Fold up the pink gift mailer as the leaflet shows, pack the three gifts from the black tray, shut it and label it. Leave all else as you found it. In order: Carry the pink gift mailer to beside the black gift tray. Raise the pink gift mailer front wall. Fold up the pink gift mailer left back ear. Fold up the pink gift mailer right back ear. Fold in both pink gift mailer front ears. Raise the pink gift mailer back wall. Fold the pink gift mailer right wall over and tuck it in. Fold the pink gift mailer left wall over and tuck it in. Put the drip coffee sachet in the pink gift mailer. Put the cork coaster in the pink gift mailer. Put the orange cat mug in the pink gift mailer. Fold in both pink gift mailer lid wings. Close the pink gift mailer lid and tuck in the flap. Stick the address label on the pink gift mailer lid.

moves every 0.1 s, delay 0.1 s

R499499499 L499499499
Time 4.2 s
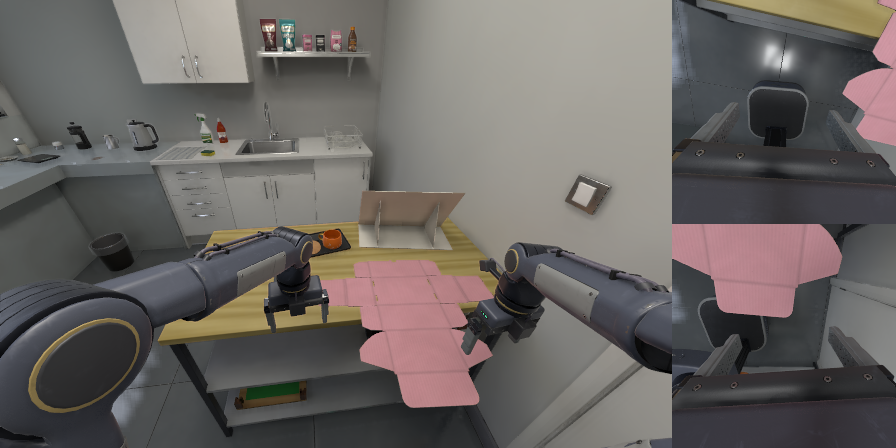C533 R585629331500600500598500522110e571540260 L479631345500600500598500522110e448545278 E487533

E506510
E520535
E536563
E546580
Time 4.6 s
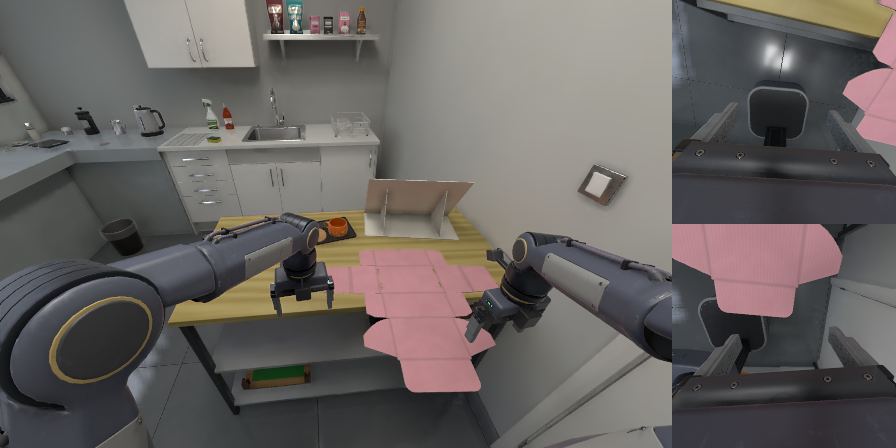C537 R590628328500600500598500518110e573538258 L484630346500600500598500518110e450544281 E490537

E543574
E528549
hold
hold
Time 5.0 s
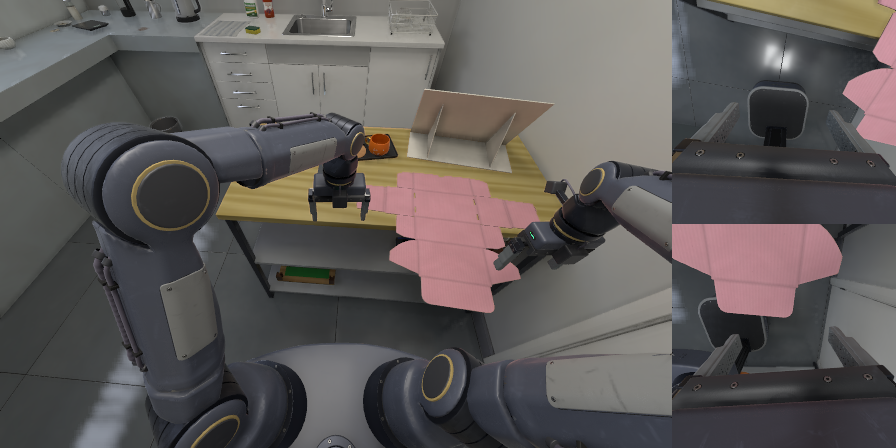C553 R605622315500600500600500501110e577533249 L504624351500600500600500501110e459538292 E499553

hold
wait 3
R499498499
R499493499e500494500 L499494499e500494500
R499485499e500486500 L499485499e500486500
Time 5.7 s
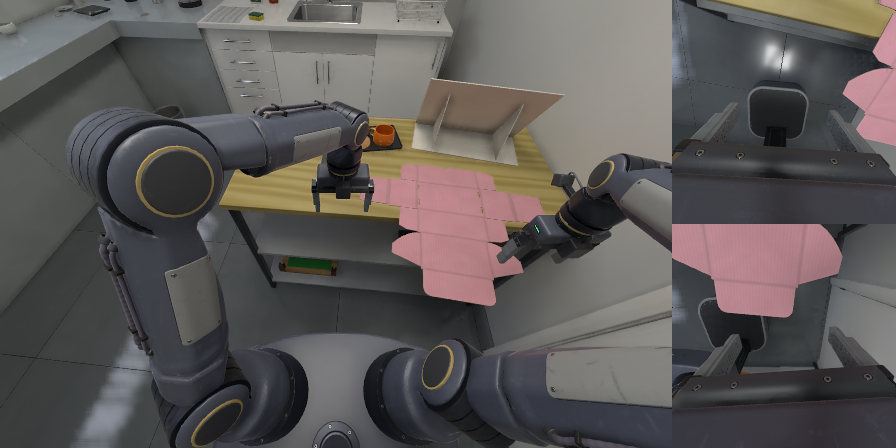C554 R605622315500600500600500500110e577532248 L505624351500600500600500500110e460537293 E500554

R499479499e500480500 L499479499e500480500
R499479499e500479501 L499479499e500479500
R499484499e501483501 L499484499e500483501
R499492499e501491501 L499492499e500491501
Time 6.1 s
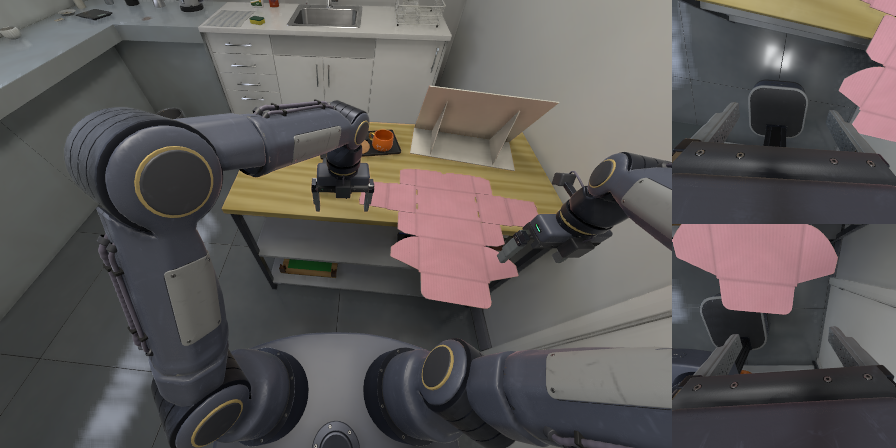C554 R605622315500600500600500500110e577532248 L505623351500600500600500500110e460537293 E500554

hold
hold
hold
hold
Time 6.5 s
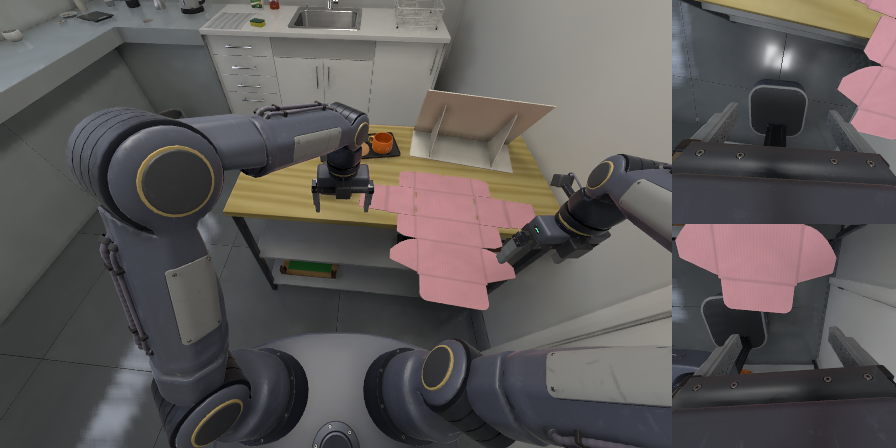C554 R605622315500600500600500500110e577532248 L505624351500600500600500500110e460538293 E500554

hold
B502494499
B505483498
B509470496
B512459495
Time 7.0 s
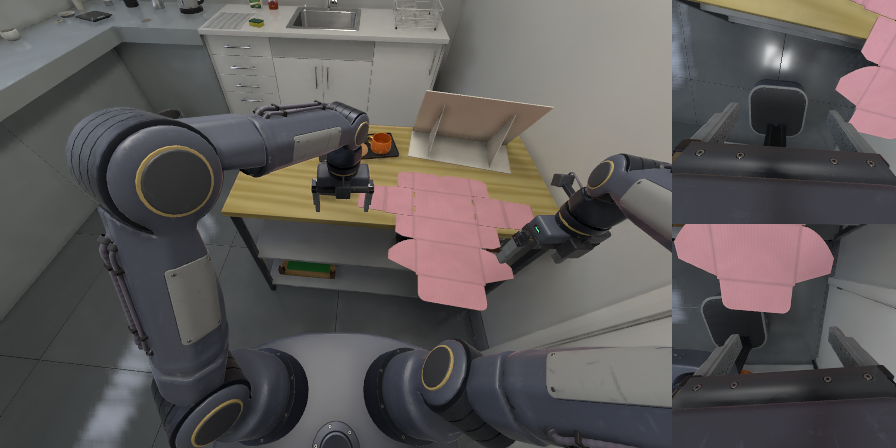C554 R606622315500600500600500500110e580532249 L505624351500600500600500500110e463538294 E500554

B515449493
B517445493
B518441492
B518441492
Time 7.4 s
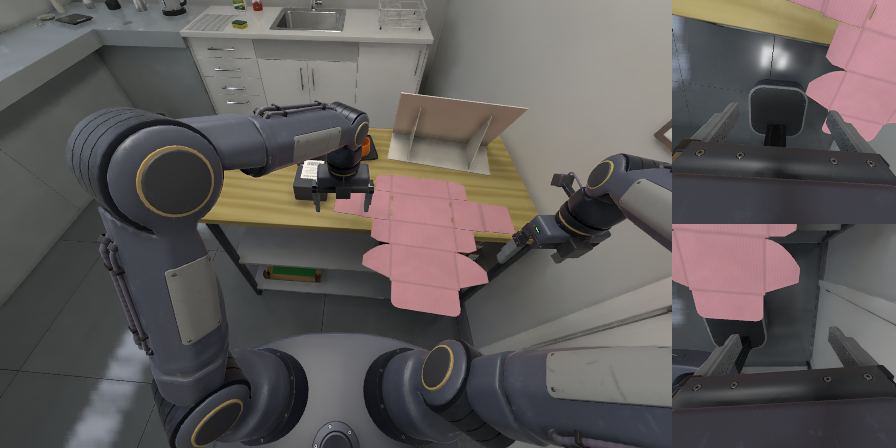C554 R605622315500600500600500500110e577532249 L505624351500600500600500500110e460538293 E500554

R499499498 L499499498 B517443492
B515449493
B513456494
B510468496
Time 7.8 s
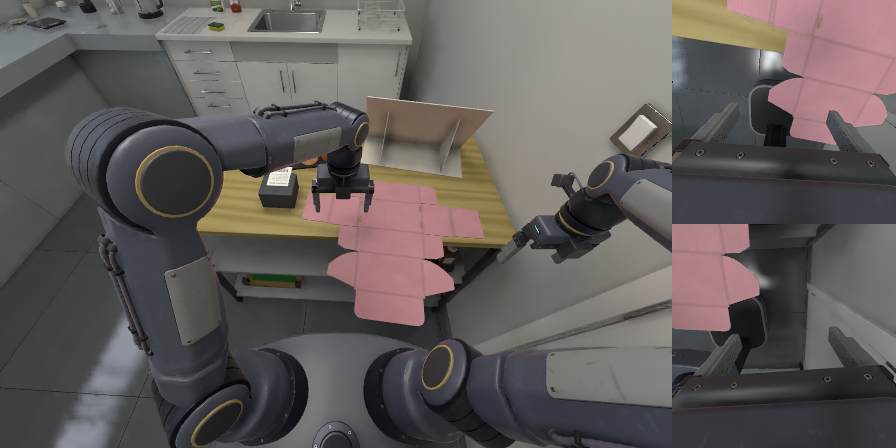C554 R605622314500600500600500500110e578532249 L504624351500600500600500500110e461538293 E500554

B506480498
hold
hold
hold
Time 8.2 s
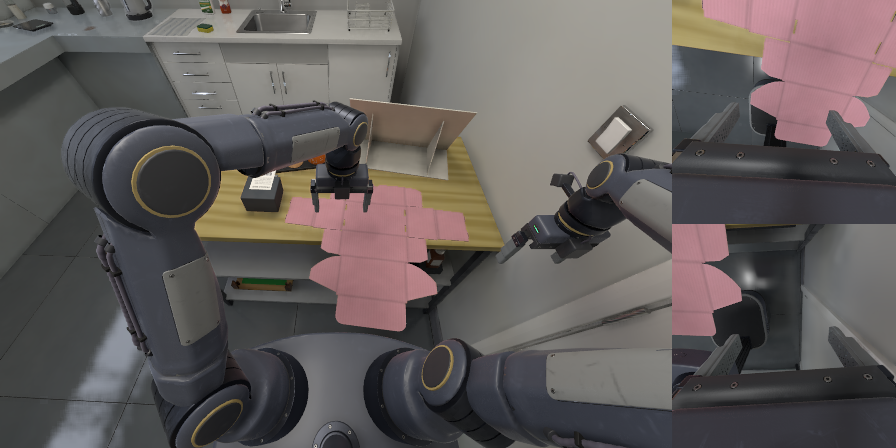C554 R605622314500600500600500500110e576532248 L504624351500600500600500500110e458538292 E500554

hold
hold
hold
hold
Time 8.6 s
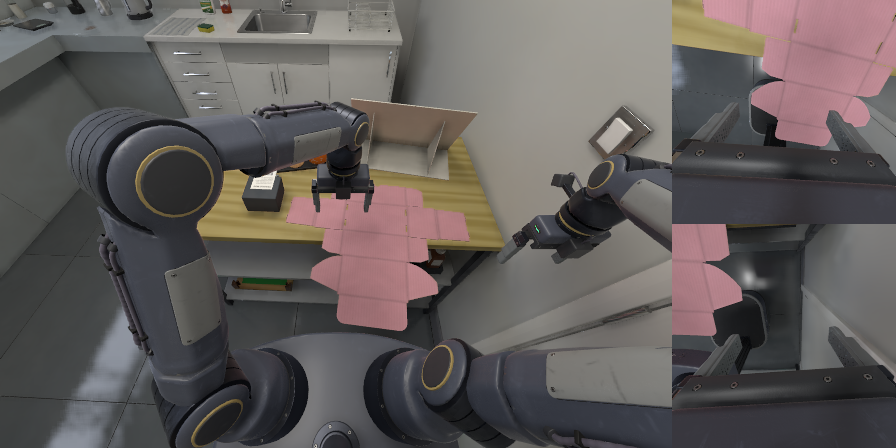C554 R605622315500600500600500500110e577532248 L505624351500600500600500500110e460538293 E500554

hold
R501513517500501500460 L512513508500501500460
R503526536500502501500 L526527516500503500460
R504533545500503502500 L532535522500503500460
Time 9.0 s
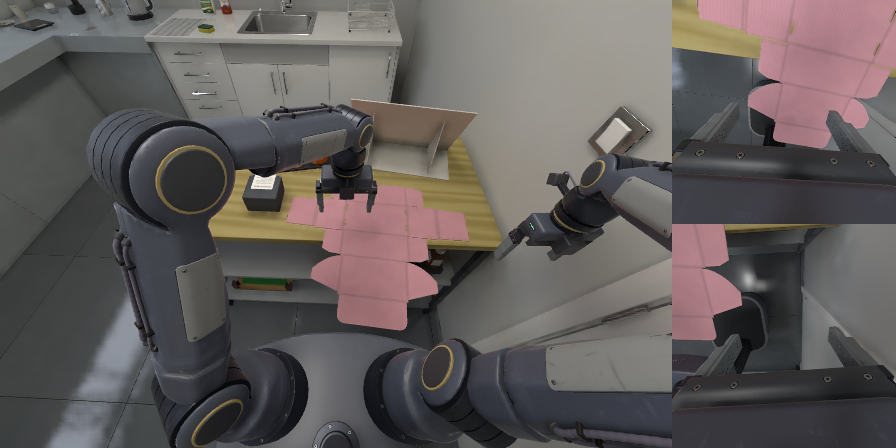C554 R606626320500600500600500499110e579533252 L509628354500600500600500499109e462539296 E500554

R503532544501503501500 L532534521500503500460
R502531542501503501500 L531532519501503499460
R502530542501503501500 L530531518501503499460
R503531543501503501500 L530532519501503500460
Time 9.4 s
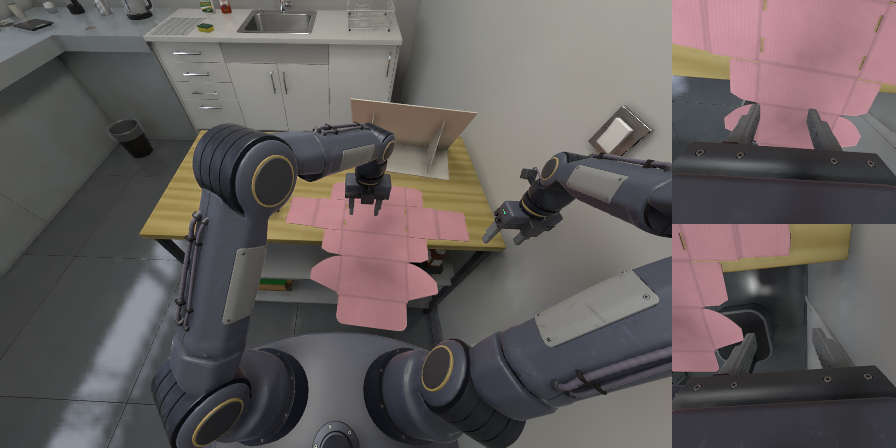C554 R607640339497600500600503495070e588539273 L522642363500600500600500494051e475551306 E500554

R503531542501503500500 L530532519500503500460
R503531542501503500500 L529532519500503499470
R502531541501503501500 L528532518501503499500
R501532534501503501500 L522533514
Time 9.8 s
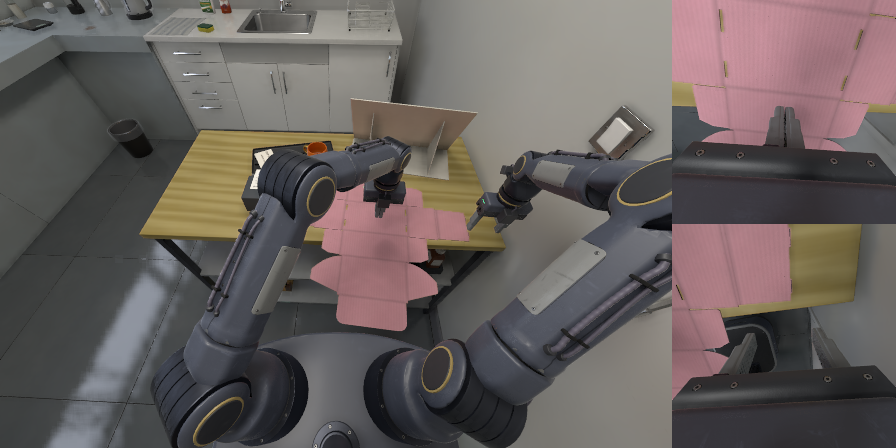C554 R609654358496600500599504490070e593550292 L536657371500600499599500490000e487567315 E500554

R499533524 L515534509501502500500
R497536513 L507535504
R495535504 L501534501
R496522499500500500500 L499527500
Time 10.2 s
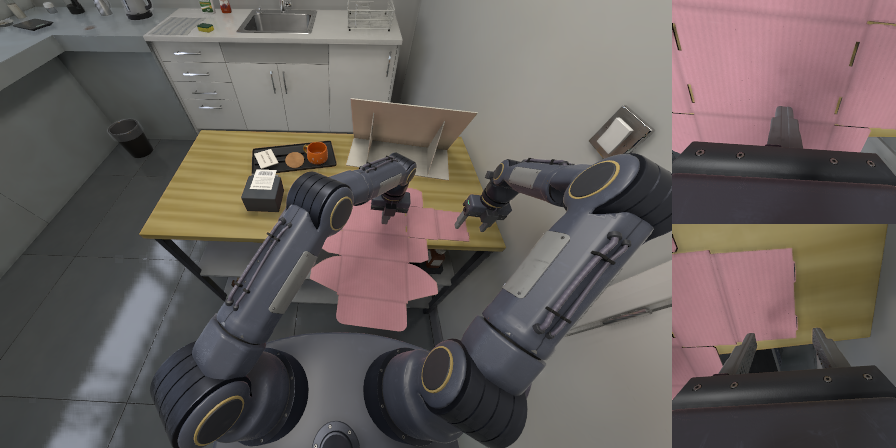C554 R608672367495600501599505488070e596564307 L541674375499600500599501487000e494584320 E500554

R499506498 L499517499
R500499499 L499507498
hold
hold
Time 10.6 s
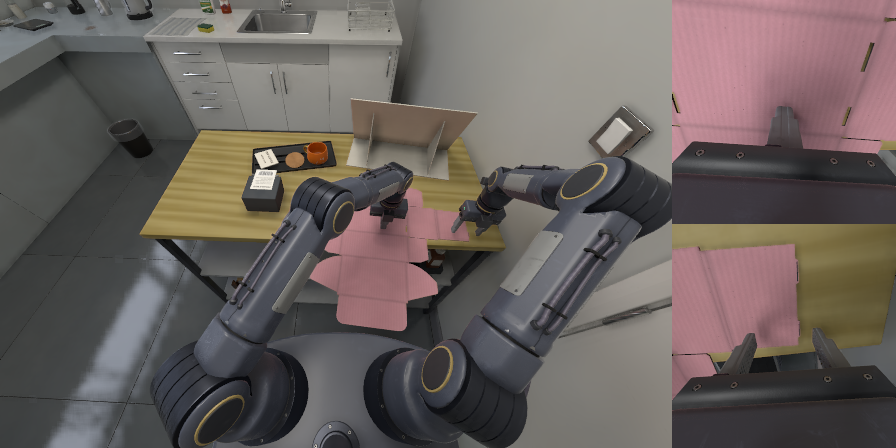C554 R608674367495600500599505488070e596565308 L542678375500600501599500488000e495586321 E500554

R499499499
R499500499
R497508499 L499505498
R494516499 L499506498
R492512500 L499507498
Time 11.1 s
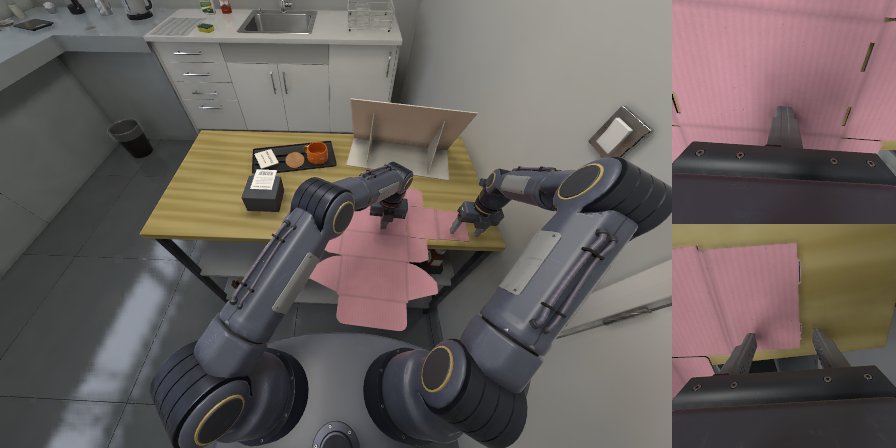C554 R607678367495600500599505488070e596567310 L542678376500600501599500488000e495586321 E500554

R491503501
R487500501
R484499501
R488497501
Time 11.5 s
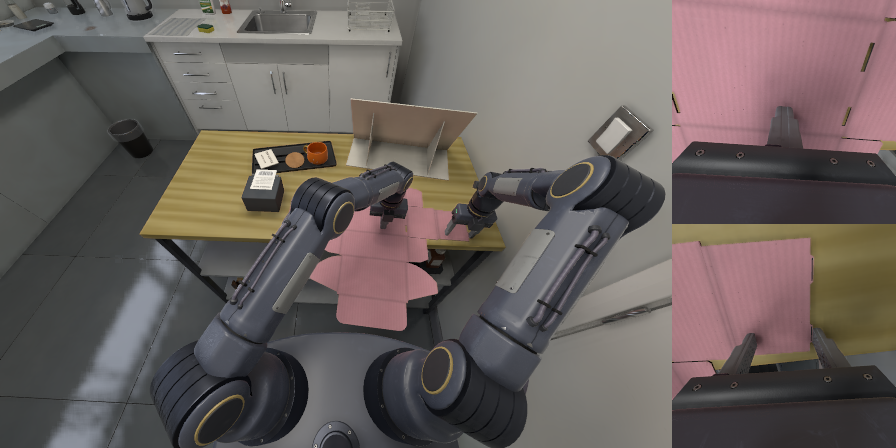C554 R605678368497600500599503488071e594566311 L542678376499600500599501488000e495587321 E500554

R489492501 L499507498
R488480501
R485470501
R481464502
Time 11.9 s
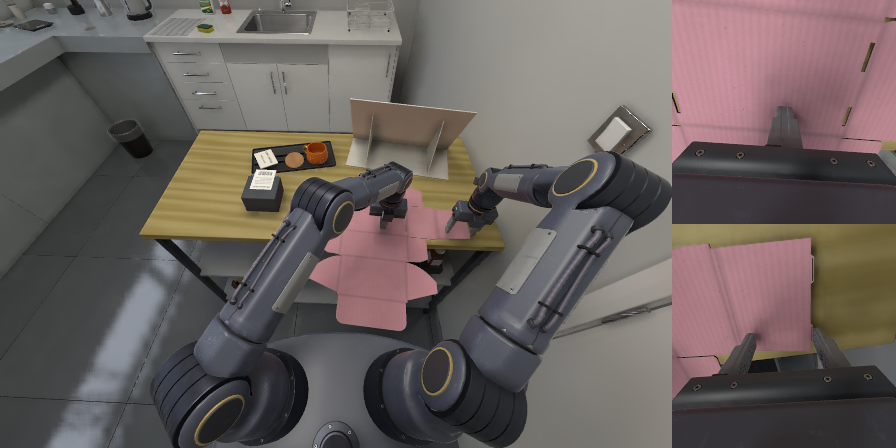C554 R604673368497600500599503488071e593564310 L541678376499600500599501488000e494586322 E500554

R476464502
R473468503
R471474503
R469479503
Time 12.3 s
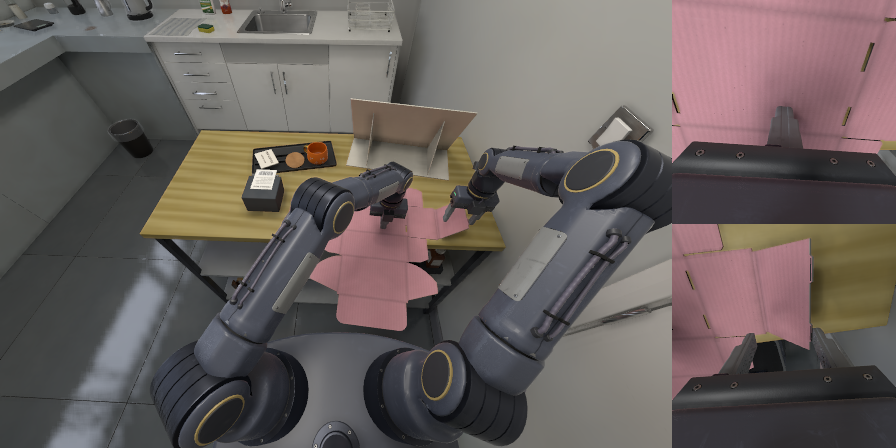C554 R595657369496600500599504488070e588555304 L542678376500600500599500488000e495587322 E500554

R470484503501499502500
R483497502501499504500
R496509500501500506460
R506516498501500506460
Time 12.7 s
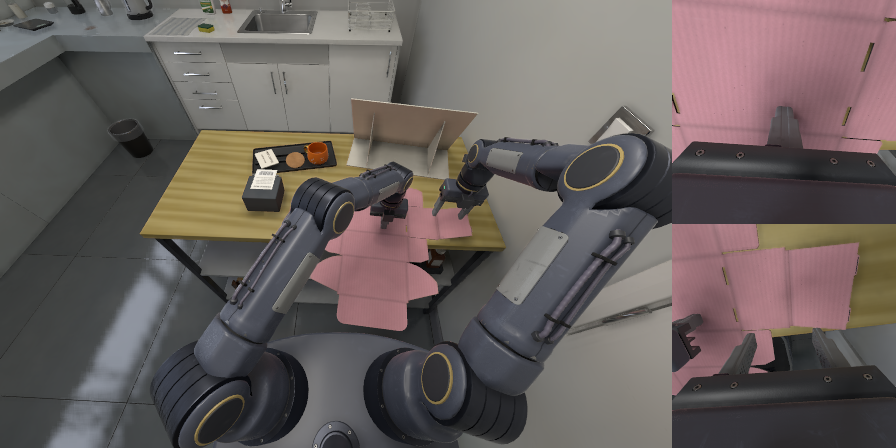C554 R588656370492600501599509488070e587554304 L542678376500600500599500488000e495587321 E500554

R507517498501500506460
R507511499501500505500
R506503499501500504460
R503499499500500503460
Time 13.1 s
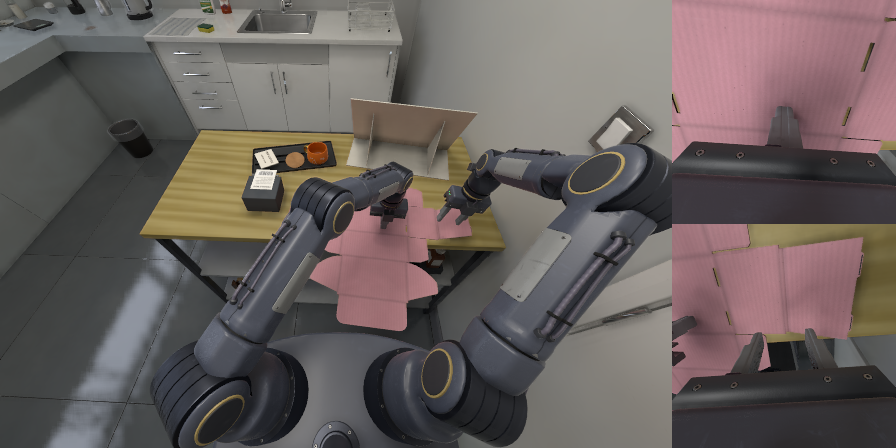C554 R591661369484599502598516489037e592558304 L542678376500600500599500488000e495587321 E500554

R501499499500500501463
hold
R499499499
hold
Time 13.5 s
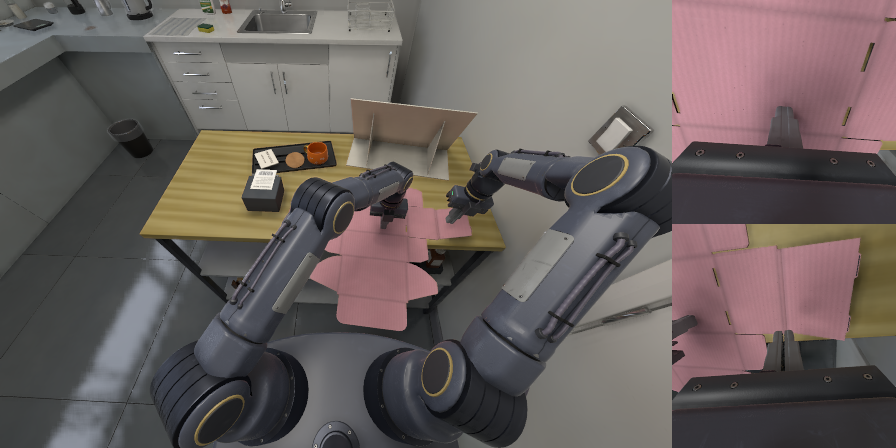C554 R591661369483598502598517489000e592558304 L542678376500600500599500488000e495587321 E500554

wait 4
R498499499
hold
hold
hold
R506500498500500500540
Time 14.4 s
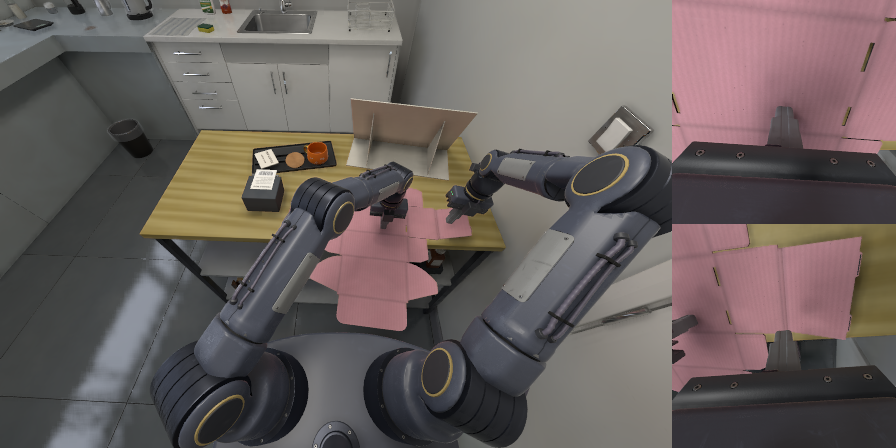C554 R591661369483599502598517489000e592558304 L542678376500600500599500488000e495587321 E500554

R513501497500500499540
R516501497500500499540
R515501498500500499540
R515501498500501498540
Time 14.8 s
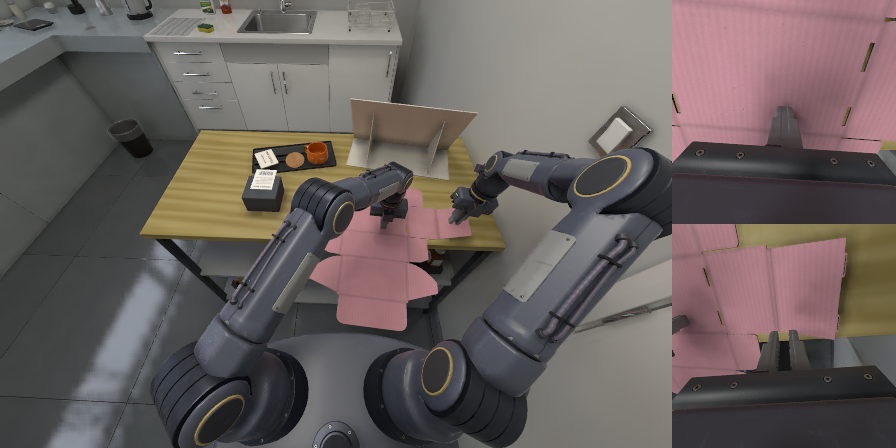C554 R596661368484599502598516489026e594559304 L542678376500600500599500488000e495587321 E500554

R515501498500501498540
R516501498500500499540
R515503498500500499533
R507512498e507509503
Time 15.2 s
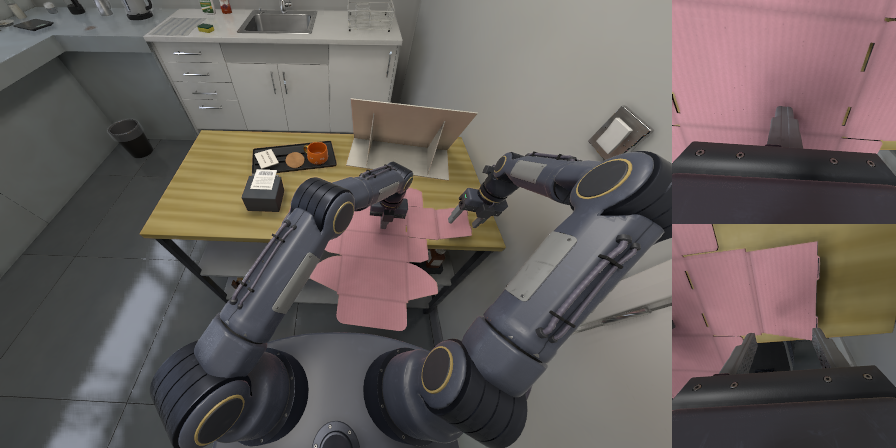C554 R602662368486599502598515488077e595560304 L542678376500600500599500488000e495587321 E500554

R499522499
R495526500
R494524500500500500500
R489511500500500504500
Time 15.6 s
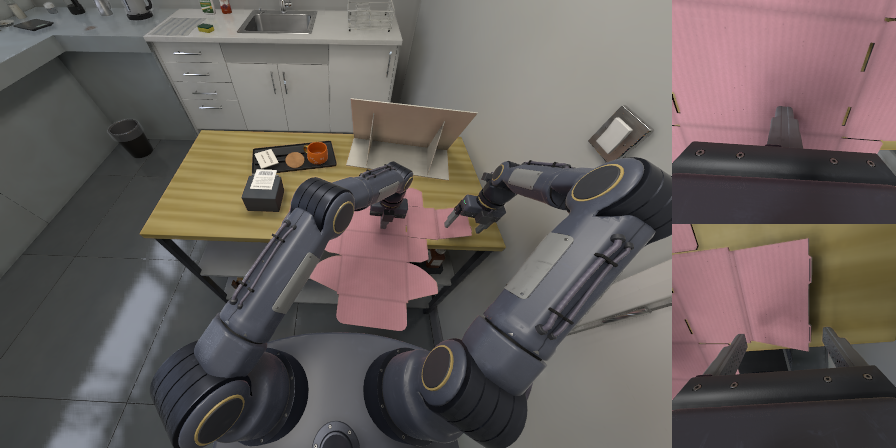C554 R603672368486599502598514488095e598565307 L542678376500600500599500488000e495587321 E500554

R483498501501500507500
R482485502501500507500
R481479502501500506500
R476480502
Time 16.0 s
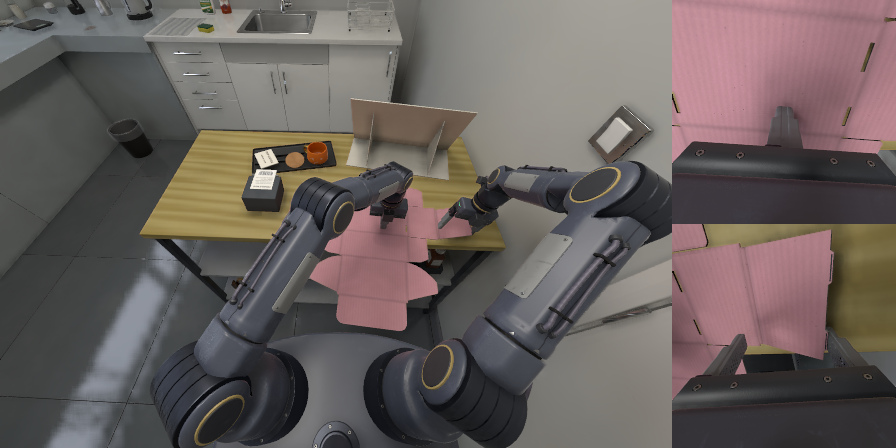C554 R598670368478598503597522488096e598564305 L541678376500600500599501488000e495587322 E500554

R476483502500500499460
R482488502499499496460
R494492501499500495460
R499495500500500497460
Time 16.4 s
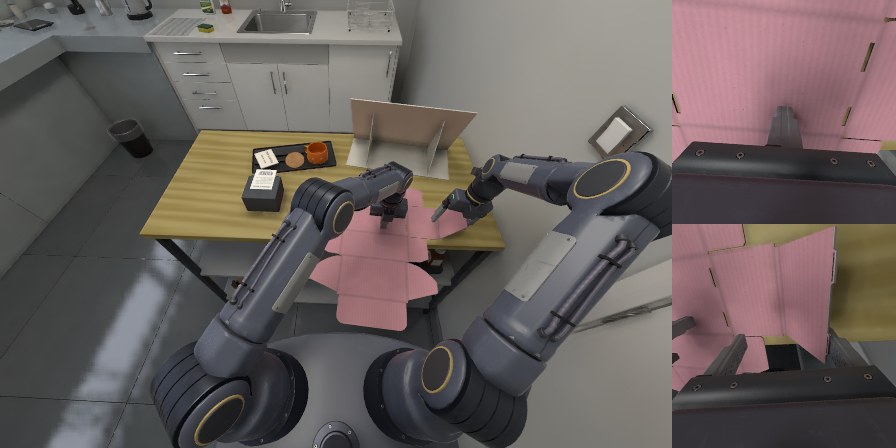C554 R591663369481598502597519488087e594559305 L542678376500600500599500488000e495587322 E500554

R499497499500500499460
R499499499500500500460
R499499499500500500460
R499499499500500500463
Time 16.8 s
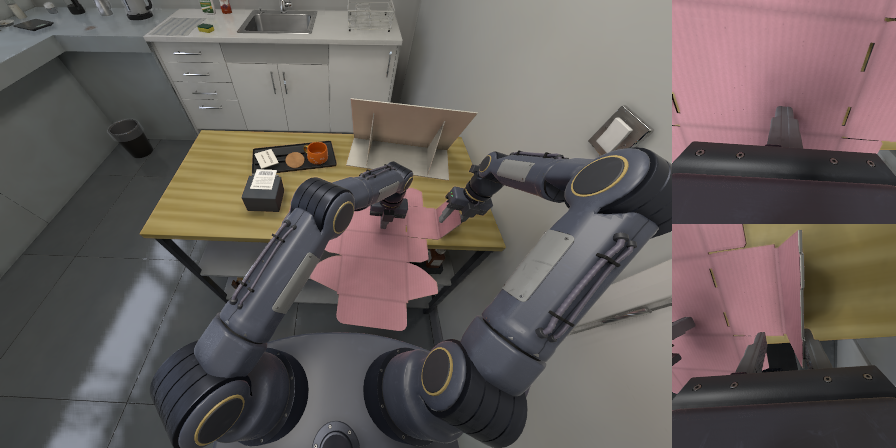C554 R591662369483598502598517488029e593559305 L542678376500600500599500488000e495587321 E500554

hold
hold
hold
R498501500 L496487499
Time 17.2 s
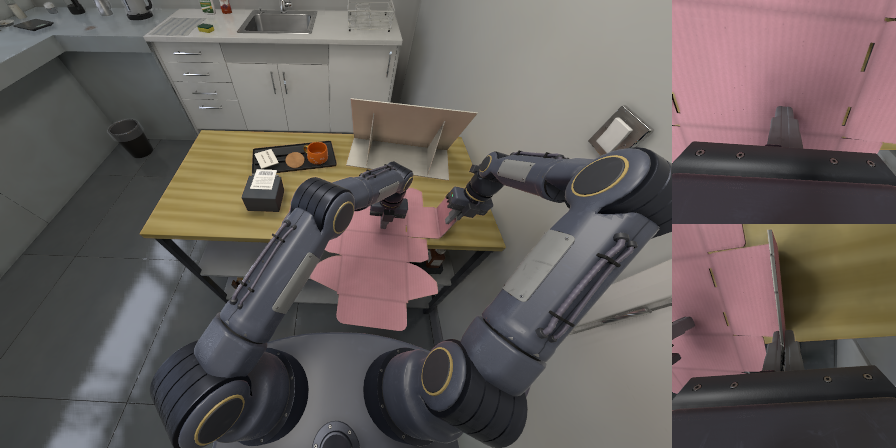C554 R591662369483598502598517488002e593559305 L542678376500600500599500488000e495587321 E500554

R498503500 L492469499500500500540
R499502499 L480467501500500499540
R499502498 L465480502500500499540
R499503498 L454492505500500499540
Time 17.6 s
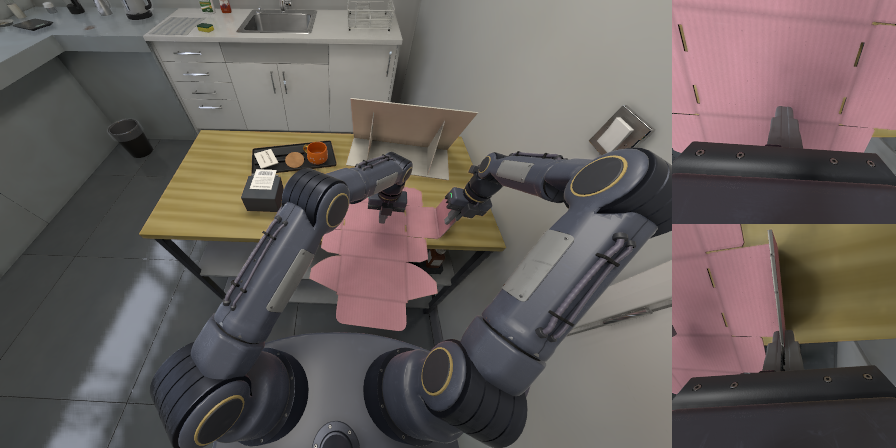C554 R591663369482598502598518488002e593559304 L537669375500600500599500488000e491579320 E500554

R499503499 L450496506500500499540
L447498505500500499540
L448498505500500499540
L448498505499500499529
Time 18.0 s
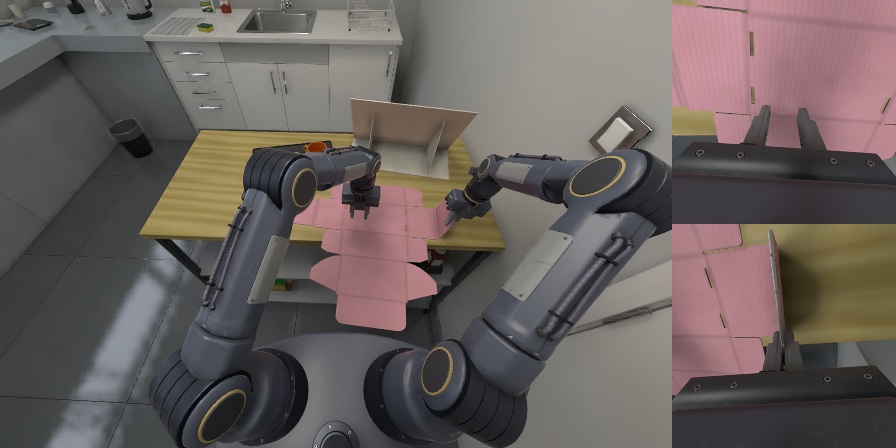C554 R591664369482598502598518488002e593560305 L517667378502600500599498488041e477569321 E500554

L449498505
L449498505500500499500
L449498506
L447499506500500499500
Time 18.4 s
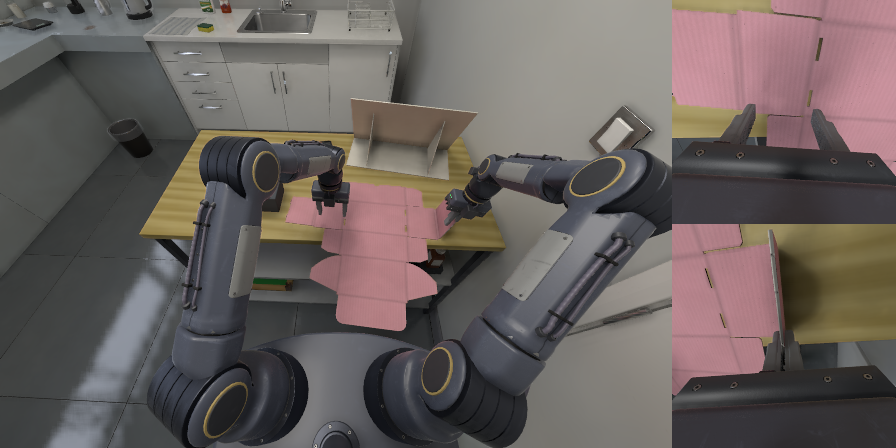C554 R591664369482598502598518488002e593560305 L495666381503600500599497487070e463564322 E500554

L450499505500500499500
L453500505
L455504505500500499500
L465515503
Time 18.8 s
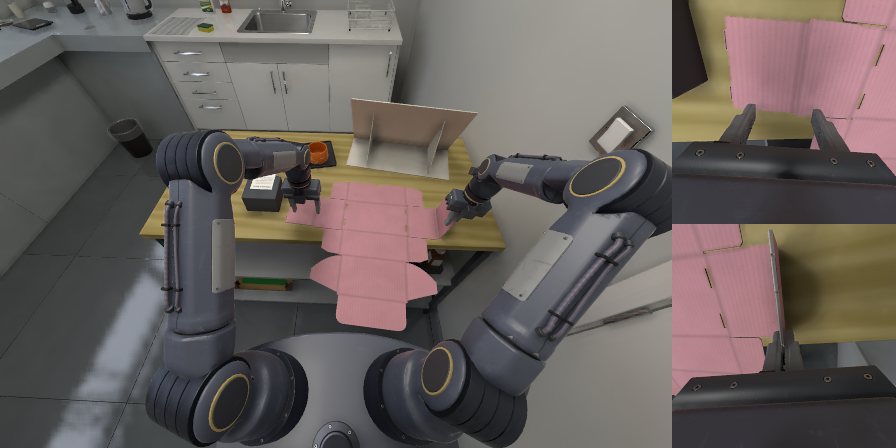C554 R591664369483598502598518488002e594560305 L471666384505600500599495487070e447563322 E500554

L476524502
L488518500
L496506500
hold
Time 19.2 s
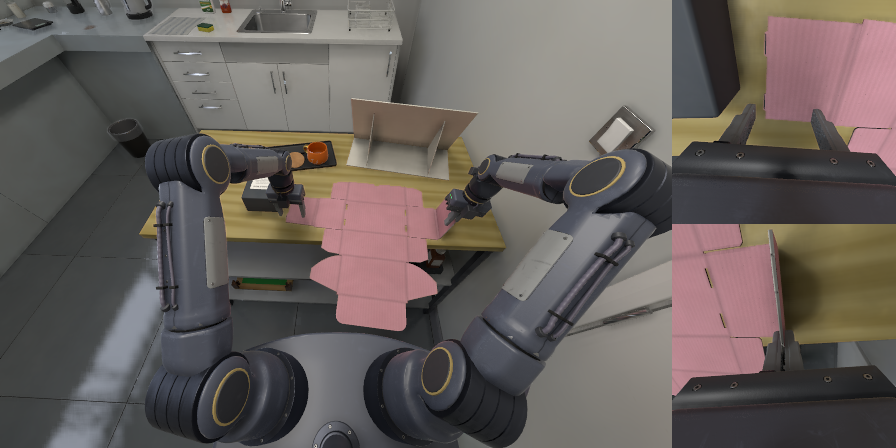C554 R591664369483598502598517488002e594560305 L463674384506600499599494487070e444567325 E500554

L500499499
hold
hold
L499499499
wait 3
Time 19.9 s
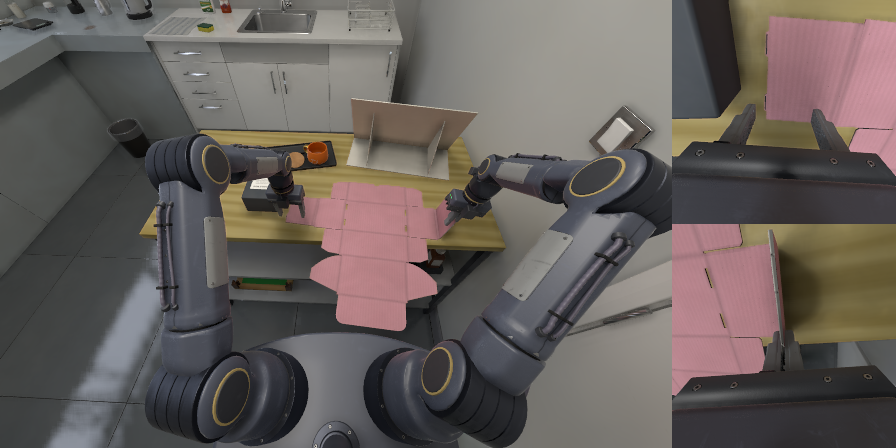C554 R591664369483598502598517488002e594560305 L463674385505600499599495487070e444566325 E500554

R499501499 L501509499
L502517500500501500500
L503513500
R499501499 L506504499
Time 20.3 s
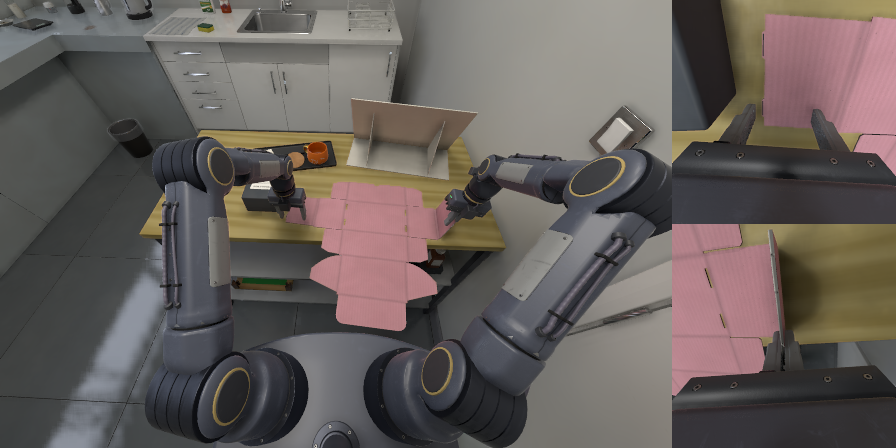C554 R591665369483598502598517488002e594560305 L463678385505600499599495487070e445569327 E500554

L511501498
L515500497
L512496497500500497500
L510490497499500494500
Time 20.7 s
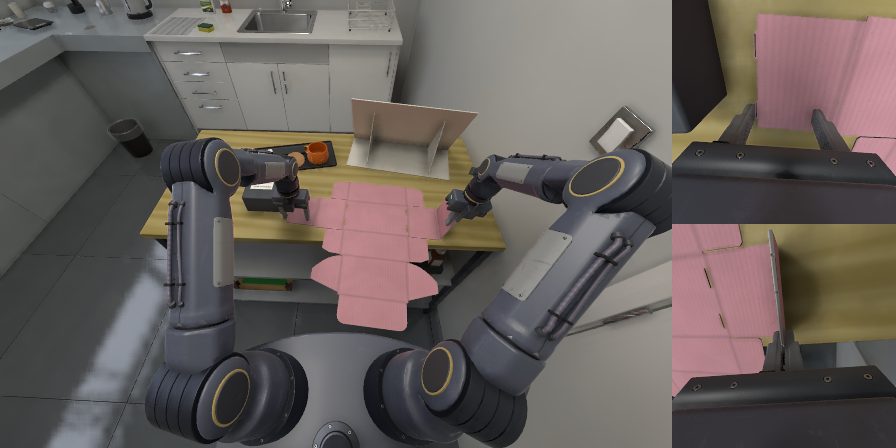C554 R592664369484599502598516488002e594560305 L466678385504600500599496487071e448569327 E500554

L508478498498501489500
L510466498498501484500
L513460497498500480500
L515462496497500480500
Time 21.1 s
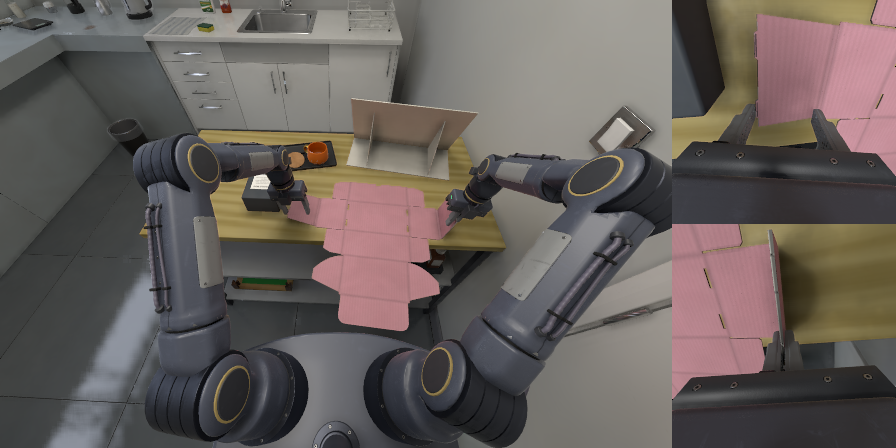C554 R592664369485599502598515488002e593559305 L469666384523597497596476487070e437565323 E500554

L516468496497501480500
L516476496498501482500
L515498497500500495500
L516519497501500509460
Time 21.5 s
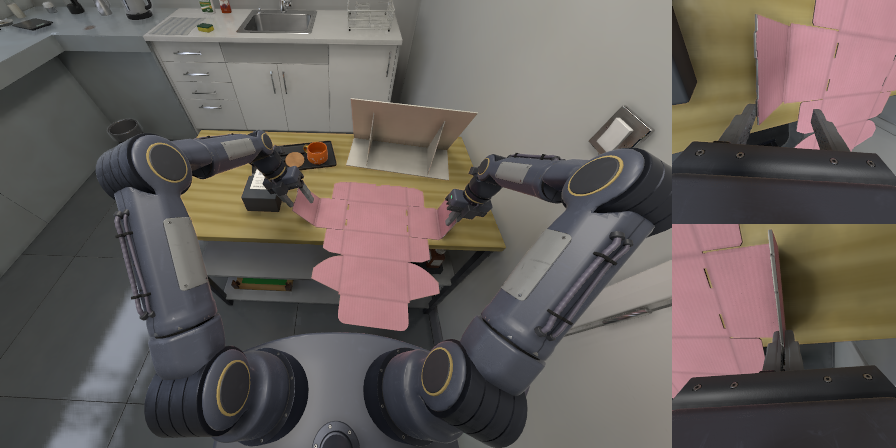C554 R592664369485599502598515488002e593560305 L473656384542590495590457488070e430565321 E500554

L520521496502501517460
L524515495502501517460
L523511494501501509500
L520511494499502498460
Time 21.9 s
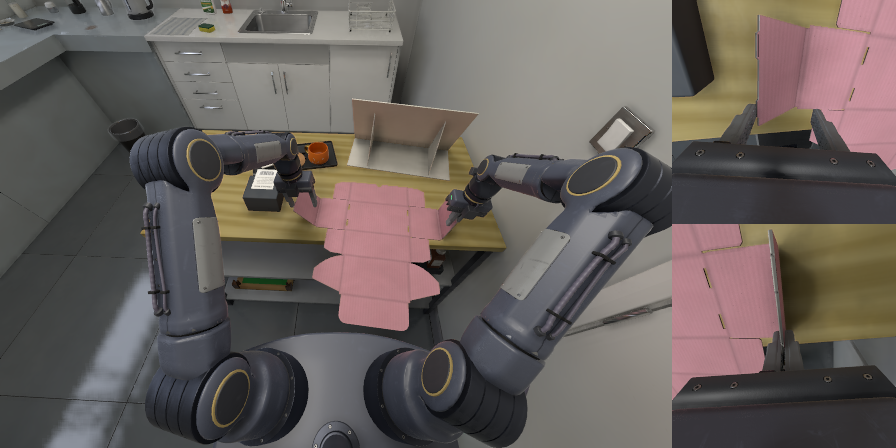C554 R593665369486599502598514487002e593560306 L474659385511599500599489488055e447560321 E500554

L520515494498502493460
L520519494498502492460
hold
R502501501500500500500 L499501501500500501510
